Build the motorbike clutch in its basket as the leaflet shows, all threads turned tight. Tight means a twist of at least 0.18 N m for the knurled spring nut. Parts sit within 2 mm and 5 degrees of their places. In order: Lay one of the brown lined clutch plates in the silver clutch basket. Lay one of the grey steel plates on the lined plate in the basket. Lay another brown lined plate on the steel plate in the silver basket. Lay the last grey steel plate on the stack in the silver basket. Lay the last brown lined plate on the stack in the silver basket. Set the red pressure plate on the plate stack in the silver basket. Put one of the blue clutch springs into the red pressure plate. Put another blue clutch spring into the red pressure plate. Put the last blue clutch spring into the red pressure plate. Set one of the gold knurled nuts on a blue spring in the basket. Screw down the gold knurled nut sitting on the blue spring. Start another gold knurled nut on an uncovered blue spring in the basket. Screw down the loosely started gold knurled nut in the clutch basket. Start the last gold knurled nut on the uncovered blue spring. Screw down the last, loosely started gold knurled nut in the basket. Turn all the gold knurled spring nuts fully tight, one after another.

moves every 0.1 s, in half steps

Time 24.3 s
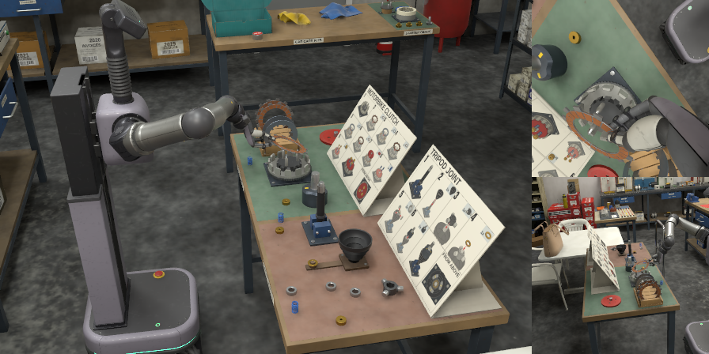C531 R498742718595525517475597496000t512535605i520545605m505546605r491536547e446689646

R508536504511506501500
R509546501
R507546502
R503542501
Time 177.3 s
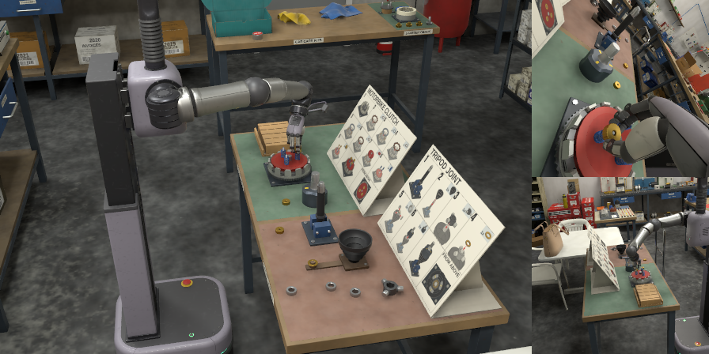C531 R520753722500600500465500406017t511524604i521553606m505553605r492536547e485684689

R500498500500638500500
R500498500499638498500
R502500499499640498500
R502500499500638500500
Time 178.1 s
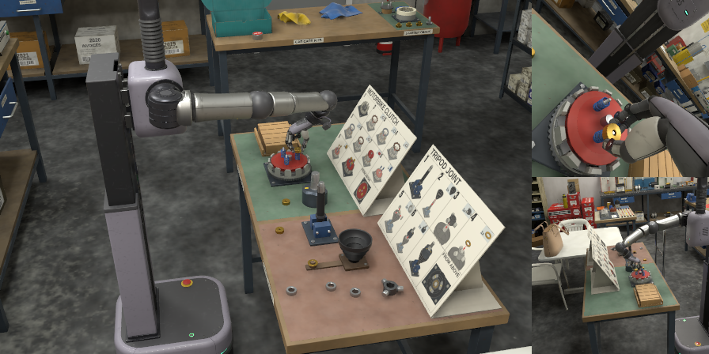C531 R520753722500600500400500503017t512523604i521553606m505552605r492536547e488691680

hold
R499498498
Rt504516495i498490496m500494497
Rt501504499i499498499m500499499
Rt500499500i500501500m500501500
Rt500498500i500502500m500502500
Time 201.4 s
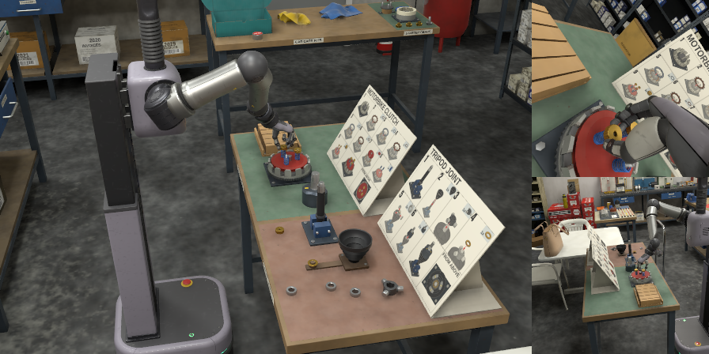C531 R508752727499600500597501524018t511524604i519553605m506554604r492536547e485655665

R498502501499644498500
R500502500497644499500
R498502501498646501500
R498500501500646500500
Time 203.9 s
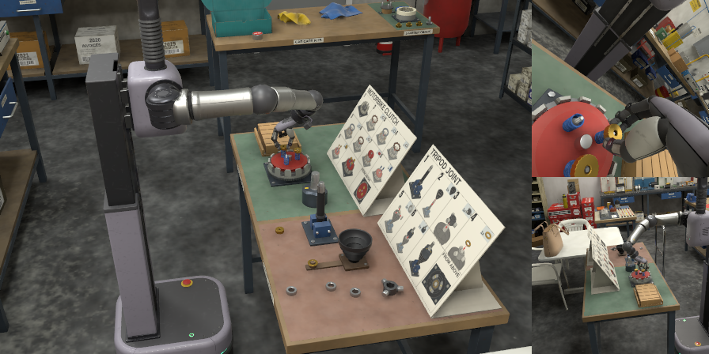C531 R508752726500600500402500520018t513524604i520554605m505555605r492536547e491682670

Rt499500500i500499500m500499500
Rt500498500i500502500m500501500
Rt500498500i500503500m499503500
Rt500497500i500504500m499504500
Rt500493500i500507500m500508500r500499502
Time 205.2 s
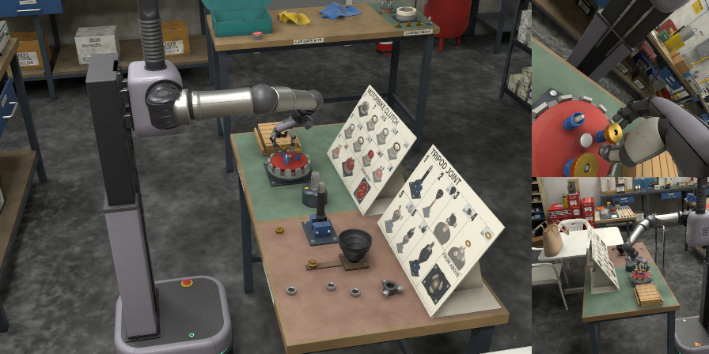C531 R509752726500600500402500518035t513515604i520563605m505563605r492534555e491682670

R498500501500394500500
R497498503500370500500
R497498503498362501500
R496496501498360501500
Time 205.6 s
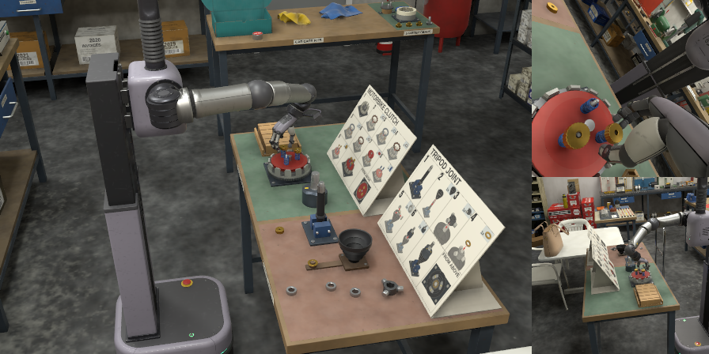C531 R509753726501600501411501455035t513515604i520563605m505563605r492534555e488684683

R498496501498358501500
R498496501500358500500e487454525
R498498501500358500500
R498498501500358500500
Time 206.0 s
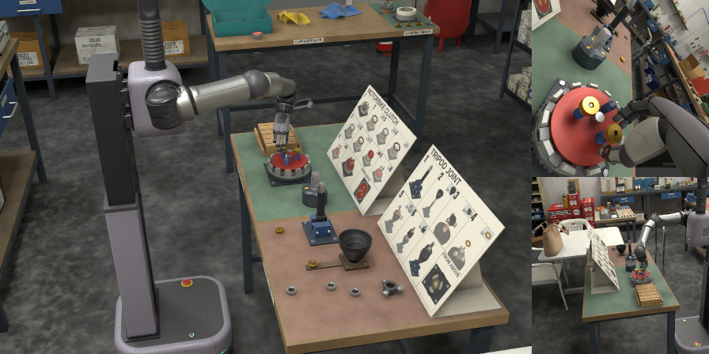C531 R509753726500600501480501402035t513515604i520563605m505563605r492534555e485678689

R497498499498358501500
R497498499498358501500
R497498499498358501500
R498498501500358500500
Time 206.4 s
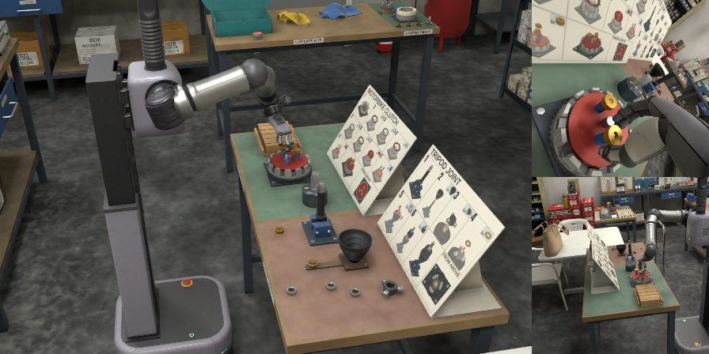C531 R509753726500600500548500412035t513515604i520563605m505563605r492534555e485668685

R496498501500358500500
R496498501500360500500
R494498500500360500500
R494498500500358500500
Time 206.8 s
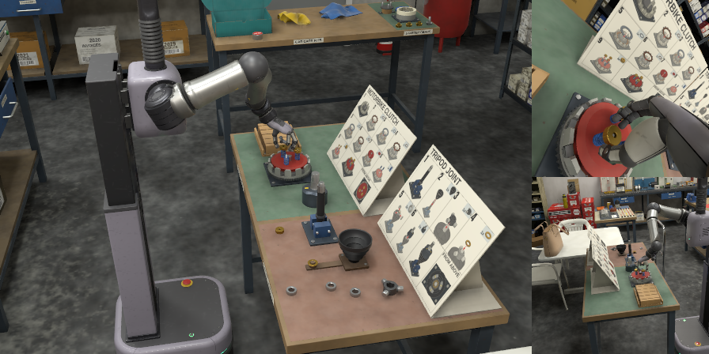C531 R509752726500600500598500482035t513515604i520563605m505562605r492534555e485659675

R494498500500358500500
R496500501500358500500m501501501
R496500501500358500500
R496498501500358500500
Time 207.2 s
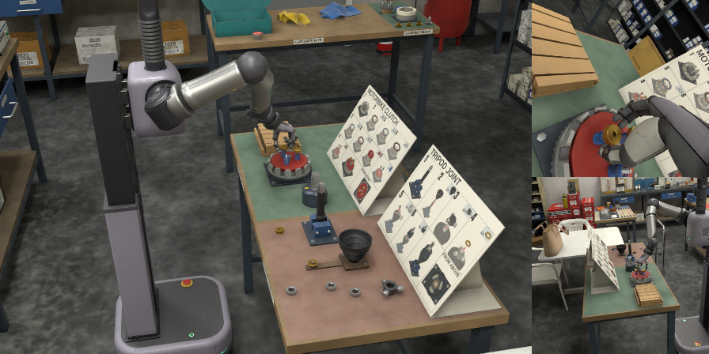C531 R509753726499600500581501558036t513515604i520563605m506563606r492534555e485654662

R496498499500358500500
R497498499500358500500
R496498499500358500500
R496498499500358500500e507516535
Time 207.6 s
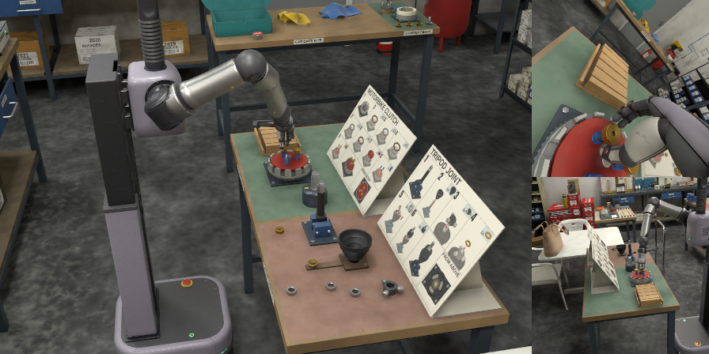C531 R509752727500600500525500597036t513515604i520563605m506563606r492534555e484652660

R495498497500358500500
R496498499499358503500
R496500499499358503500
R496500499498358501500
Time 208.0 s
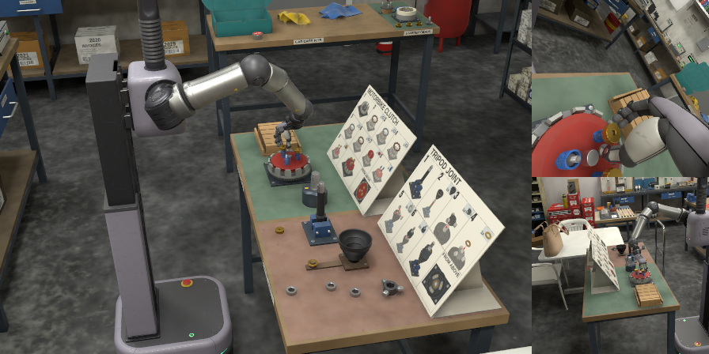C531 R509752727501600500447500585036t513515604i520563605m506563606r492534555e487659668

R497498497498358501500e505568580
R497498499498360501500
R496496499499384503500
R496496501499426503500
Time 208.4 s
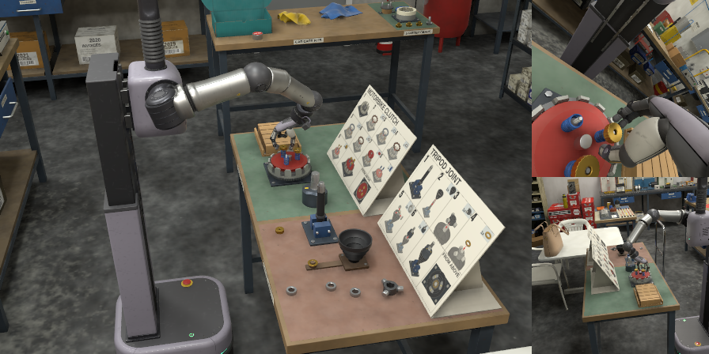C531 R508753726501600500402501518036t513515604i520563605m506563606r492534555e487669681

hold
hold
hold
hold
Rt500504500i500496500m500495500
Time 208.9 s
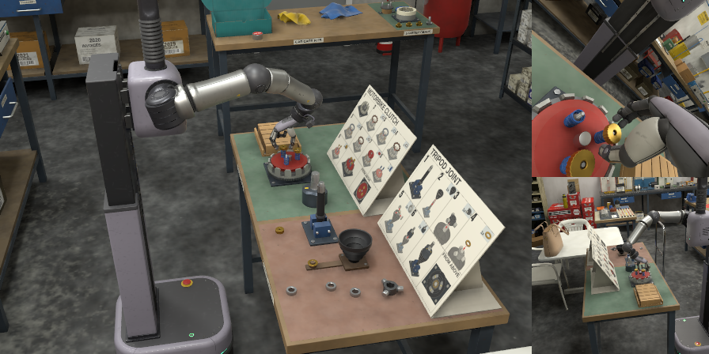C531 R508752726500600500400500509036t513515604i520563605m506563606r492534555e486671684

Rt500505500m500494499
Rt500505500i500496500
Rt500504500i500496500m500494500
Rt500504500i500496500
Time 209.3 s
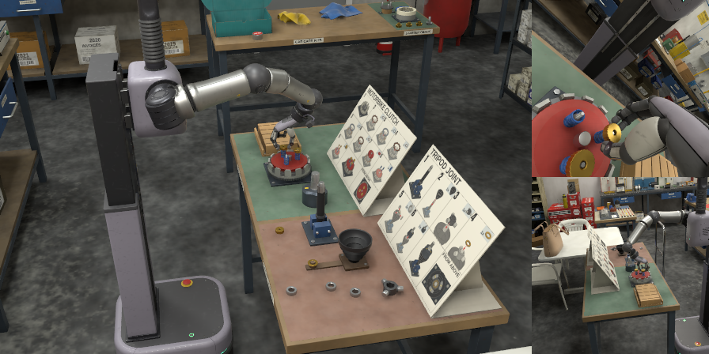C531 R508752726500600500400500509025t513520604i520558605m506557605r492534555e486671684

Rt500504500i500496500m500496500
Rt500499500i500496500m500499500
Rt500499500i500495500
Rt500506499i499498500m499497499
Rt501516496i499494498m499492497r500500498
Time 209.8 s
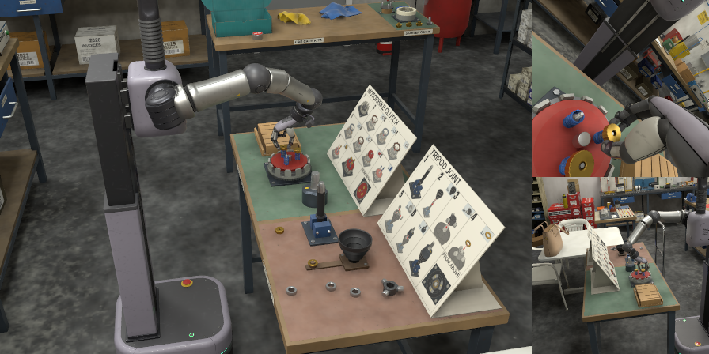C531 R508752726500600500400500509021t513521605i520554606m505554605r492534555e486671684

R500500500500506500500t502519494i498493497m499491496
R498500501500544500500t502517495i499492497r500500497
R498500501499588498500t502517495i499491497m500490497
R497498499499622498500t502517495m500491497r500500498
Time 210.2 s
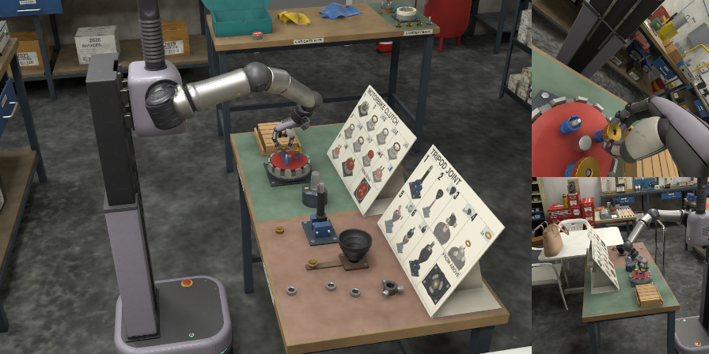C531 R508752727501600500407501537018t512523604i520554605m505553605r492534552e487669680

R497498499500638500500m500492497r500500498e499430418
R497498499501642502500t502519494i498490497m500491496r500500498
R498498501501644502500t502522493m500490496r500500498
R498498501500644500500t503524491i498489496m499489495r500500498
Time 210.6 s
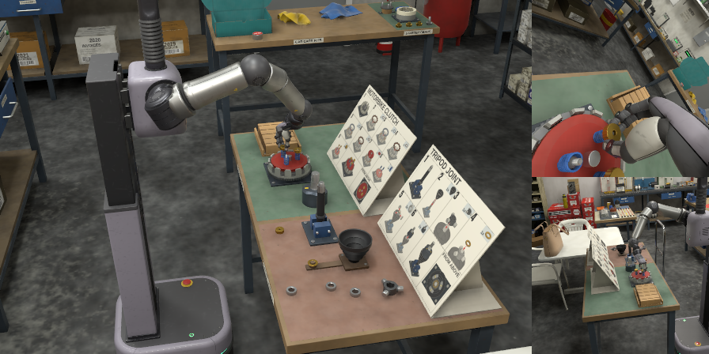C531 R508752727500600500461500592018t512523604i520553605m506553605r492534550e487658667

R498498501500644500500r500501498
R498498501500644500500
R498498501500644500500r500501499e494488464
R498498501500644500500
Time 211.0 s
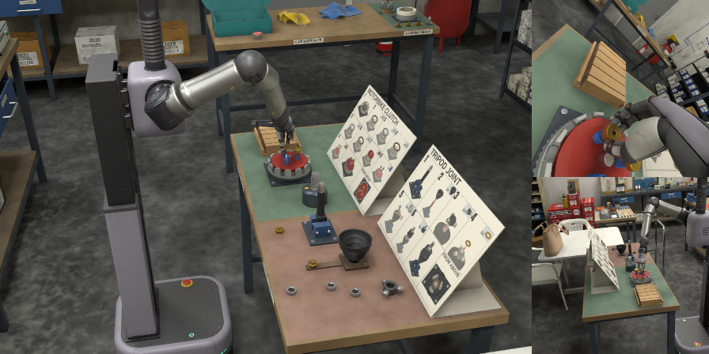C531 R508752726499600500530500595017t511523604i520552605m504552605r492535548e484652660

R498498501498644501500
R498498501498644501500m500490496r500501499
R498498501497644499500e507522559
R496498501499644498500
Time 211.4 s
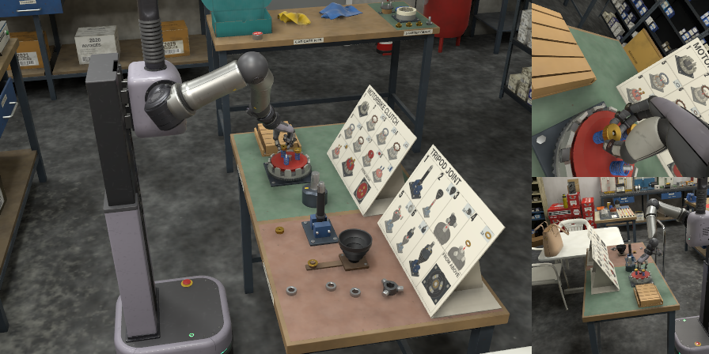C531 R508752726499600500594501534017t511523604i520553605m504552605r492536547e485655663

R497498503499644498500
R499498503499644498500
R499498503497644499500
R499498503497644499500
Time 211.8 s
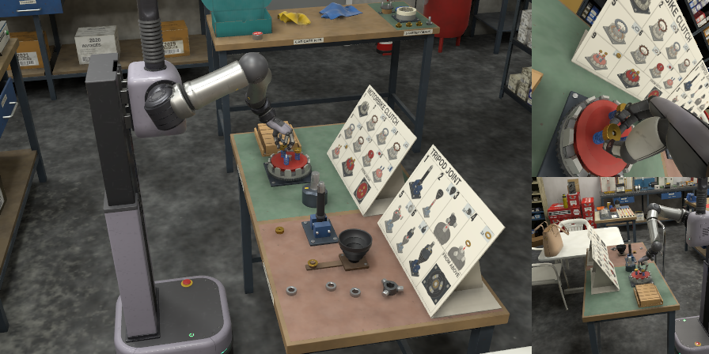C531 R508752726499600501594501465017t511523604i520553605m505552605r492536547e486660676

R499498503500644500500
R499498503500644500500
R499498503500644500500
R499500503500644500500
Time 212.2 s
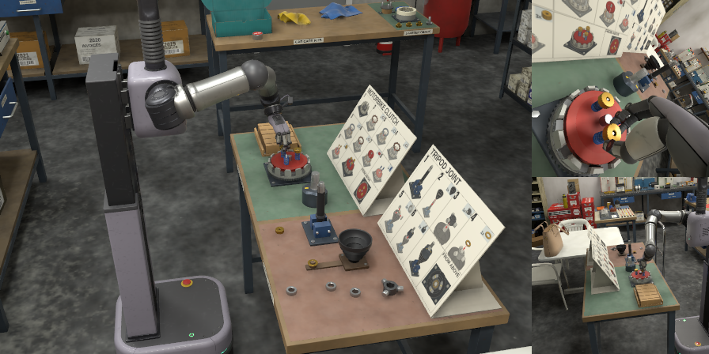C531 R508752726500600501539501408017t511523604i520553605m505552605r492536547e485669685

R499500503500644500500
R501500502500644500500t505524491
R501498502500644500500
R501498502500644500500
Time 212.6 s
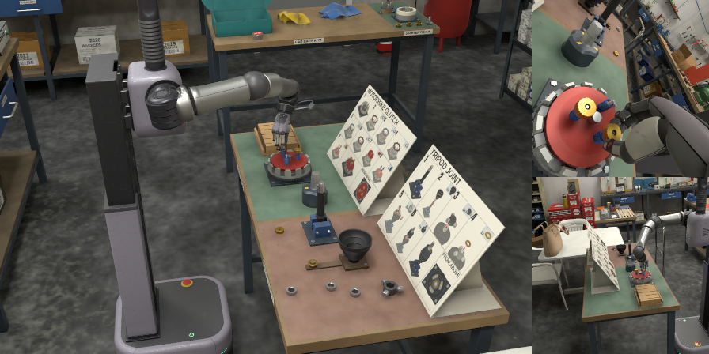C531 R508753726500600500451500413017t512523604i521553605m505552605r492536547e485679689

R500500500500644500500
R500500500500644500500
R500500500500644500500
R500498500500644500500
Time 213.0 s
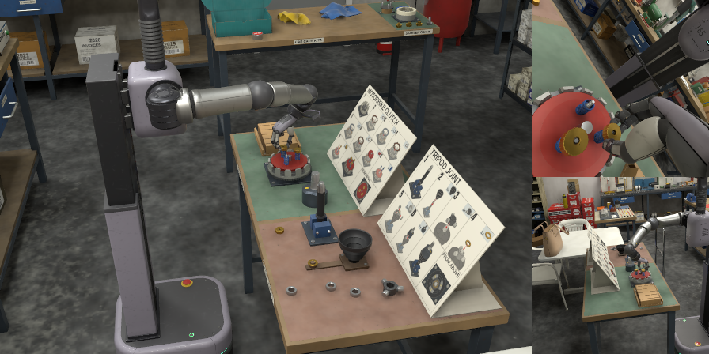C531 R508753726501600500403501474017t512523604i521553605m505552605r492536547e488684682

R500498500500638500500
R500498500500600500500
R499498498500558500500
hold
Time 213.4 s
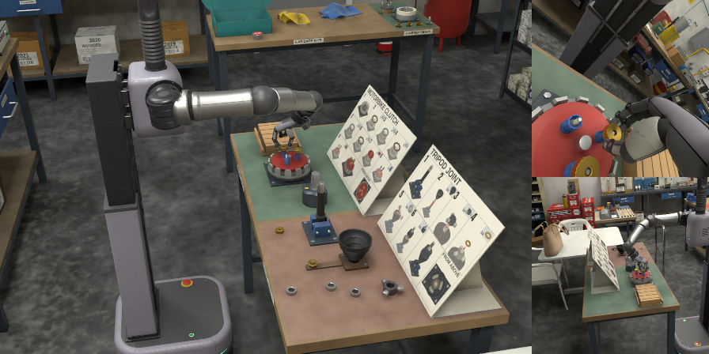C531 R508753726500600499404500527017t512523604i520553605m504552605r492536547e491682669

hold
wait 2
Rt502512497i499494499m500494498
Rt500499500i500499500m500499500
Rt500498500i500501500m500501500
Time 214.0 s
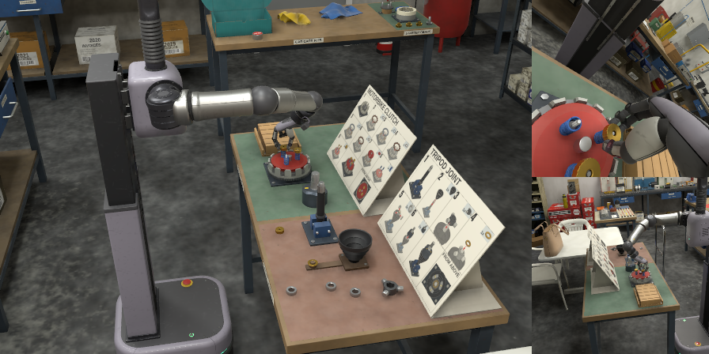C531 R508752726500600499404500529020t511521604i521554605m504553606r492536547e491682667

Rt500498500i500503500m500503500
Rt500498500i500504500m500504500
Rt501494500i500508500m500509500r500499502
Ri500506500r500499504
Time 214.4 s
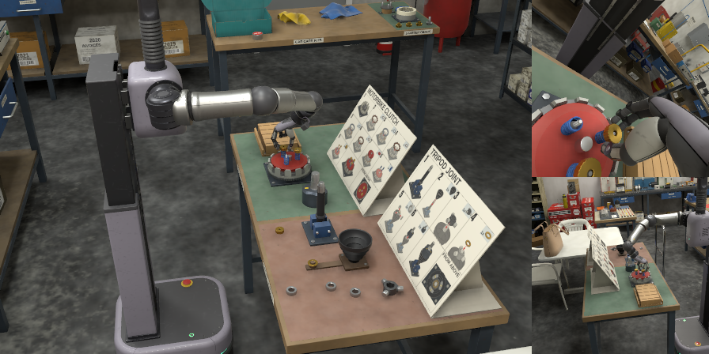C531 R508753726500600499404500529030t512518604i521560605m504560606r492535548e491682667

Rt501496500r500498505
Ri499502500m501502499r500499505
Rr500499504
Rm501500500r500500503
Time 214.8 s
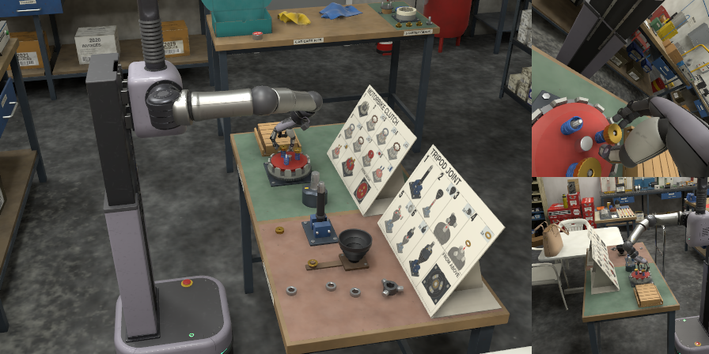C531 R508753726500600500404500528036t512515604i520563605m505563605r492534554e491682667

hold
R499498503500476500500
R498500501500432500500t500501500
R499500503500392500500
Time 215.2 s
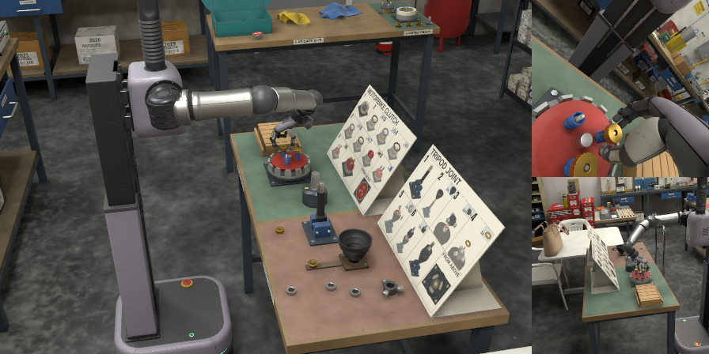C531 R508753726501600500400501508036t512515604i520563605m506563605r492534555e491683670

R497500503500368500500
R497498503500360500500
R496496501498358501500
R498496501498358501500
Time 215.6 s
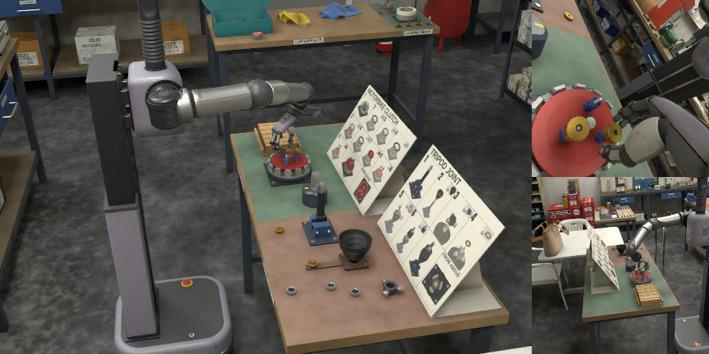C531 R508753726501600501423501436035t512516604i520563605m506563605r492534555e487684685

R498496501498356501500
R498498501500356500500e490446516
R498498501500356500500
R497498499500356500500
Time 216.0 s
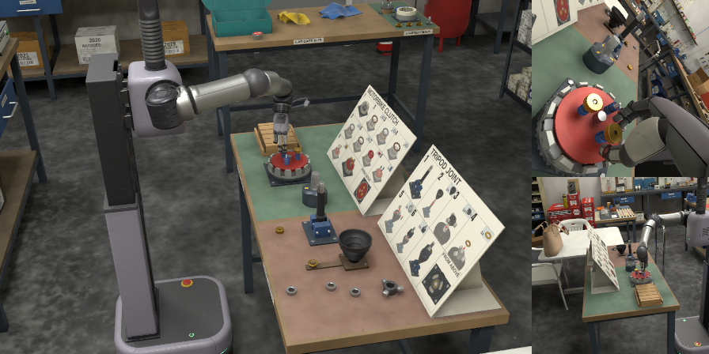C531 R508753727500600501493501400035t512516604i520563605m506563605r492534555e485677688

R497498499498356501500
R497498499498356501500
R497498499498358501500
R498498501500358500500
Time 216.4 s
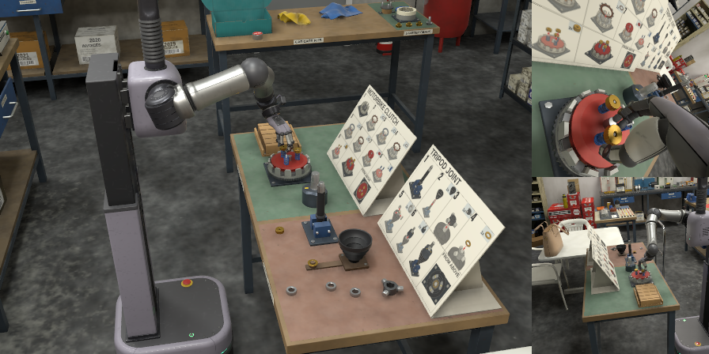C531 R509753726500600500560500420035t512516604i520563605m506563605r492534555e485667684

R496498501500356500500
R496498501500356500500
R494498500500356500500
R496498499500356500500
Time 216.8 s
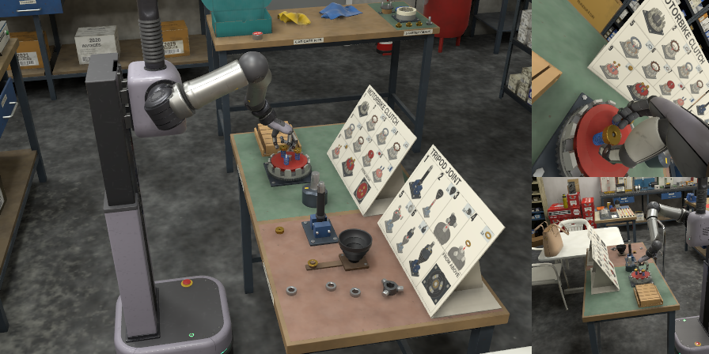C531 R509752726500600500600500498035t512516604i520563605m505563605r492534555e486658673

R496500501500356500500m500501500e502478409
R496500501500356500500
R494498502500356500500
R496498499500356500500
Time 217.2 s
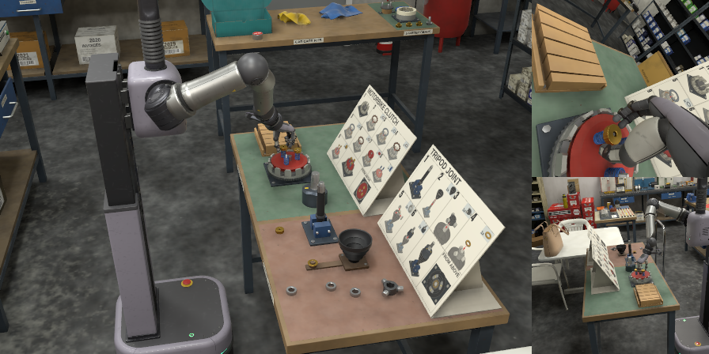C531 R508753727500600500570500571035t512516604i520563605m505563605r492534555e485654660

R498498501500356500500
R497498499500356500500
R497498499500356500500
R495498497501356502500e511530547
